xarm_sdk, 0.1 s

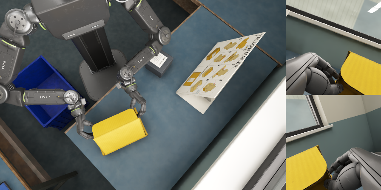R 564 -145 143, 72 55 -42, 66 -73 16, 10, tips 14 27 104, 17 53 107, 3 45 105, -10 41 103, -23 43 92. L 561 64 144, 74 -54 -41, -64 -75 -17, 9, tips 15 -27 104, 17 -52 107, 3 -46 104, -11 -41 102, -23 -43 92. Base. Camera 704 27 1045, -24 11 -96, 41 91 1
right.set_servo_cartesian([564.2, -144.8, 143.1, 158.7, -63.1, 61.0])
right.set_gripper_position(102)
right.move_thumb(14.0, 26.9, 104.0)
right.move_index(17.5, 53.3, 106.9)
right.move_middle(3.0, 45.1, 104.9)
right.move_ring(-10.1, 40.6, 102.5)
right.move_little(-23.3, 42.5, 91.9)
left.set_servo_cartesian([560.8, 63.7, 144.3, -156.9, -63.5, -61.5])
left.set_gripper_position(98)
left.move_thumb(15.1, -27.4, 104.2)
left.move_index(17.2, -52.4, 107.0)
left.move_middle(3.3, -46.3, 104.5)
left.move_ring(-10.6, -41.5, 102.0)
left.move_little(-22.9, -43.1, 92.1)
base.move(0.0, 0.0, 0.0)

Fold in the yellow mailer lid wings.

right.set_servo_cartesian([555.7, -142.5, 123.1, 158.7, -62.6, 63.2])
right.set_gripper_position(0)
right.move_thumb(13.0, 34.0, 101.9)
right.move_index(17.6, 41.5, 103.6)
right.move_middle(4.0, 42.9, 104.6)
right.move_ring(-10.1, 40.5, 102.5)
right.move_little(-23.3, 43.1, 91.9)
left.set_servo_cartesian([552.9, 61.3, 123.1, -158.0, -62.9, -62.8])
left.set_gripper_position(0)
left.move_thumb(14.2, -34.2, 102.5)
left.move_index(17.0, -40.8, 103.1)
left.move_middle(3.3, -46.0, 104.0)
left.move_ring(-10.6, -42.1, 101.9)
left.move_little(-23.0, -43.1, 92.1)
